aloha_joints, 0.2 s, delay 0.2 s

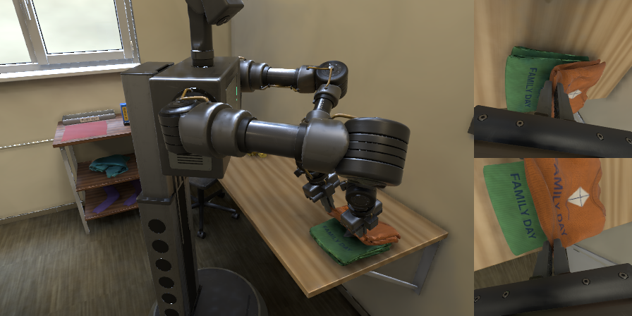R joints 97 25 -126 106 -34 -12 -140, 535 -113 115, 22 33 -92, 77 52 37, 5. L joints 95 -12 -120 106 -74 -22 152, 458 -2 114, 40 7 -91, 76 53 37, 6. Torso joints 740. Base. Camera 274 -857 723, -13 88 -45, 99 14 -1
[1.655, -0.213, -2.090, 1.843, -1.290, -0.392, 2.648, 0.06, 1.686, 0.429, -2.200, 1.851, -0.602, -0.202, -2.446, 0.05, 0.740, 0.000, 0.000, 0.000]

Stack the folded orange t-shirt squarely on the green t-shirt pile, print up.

[1.614, -0.302, -2.137, 1.819, -1.310, -0.422, 2.730, 0.04, 1.636, 0.481, -2.225, 1.912, -0.547, -0.305, -2.500, 0.00, 0.738, 0.000, 0.000, 0.000]
